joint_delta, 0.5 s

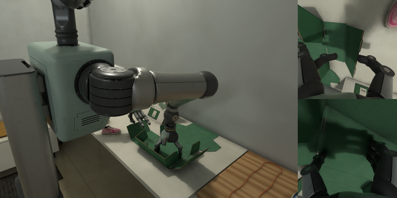R joints 86 8 -123 84 -55 -1 46, 502 -33 19, 1 2 -100, -51 86 1, 109, tips 0 -65 144, 23 63 146, 0 62 146, -23 61 146. L joints 77 55 -100 99 -59 1 42, 494 247 73, 1 -29 -96, -1 96 -29, 45, tips 0 32 127, 23 -101 131, 0 -31 130, -23 -102 130. Torso joints 812. Base. Camera -161 -653 702, 59 71 -38, 78 -63 2

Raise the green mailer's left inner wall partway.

R488490492487500494504485t500507502i500497501m500497501r500497501 L496496502494507510495493t500494502i500497498m500500500r500498498 T498 B500500500
